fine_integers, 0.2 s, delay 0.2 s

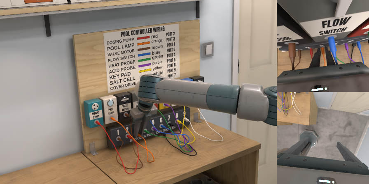R 425 -378 560, 0 0 -100, 0 -100 0, 128. L 814 326 62, 42 0 -91, 0 -100 0, 20. Base. Camera -644 1184 783, 82 -49 -29, -53 -85 -5
42507,-37767,55974,-31403,28,27,12800,81404,32597,6179,30658,6,6777,2032,0,0,0

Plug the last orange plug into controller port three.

42422,-37765,56006,-31391,27,20,12800,80987,32590,6177,30674,13,6826,2039,17,7,-3
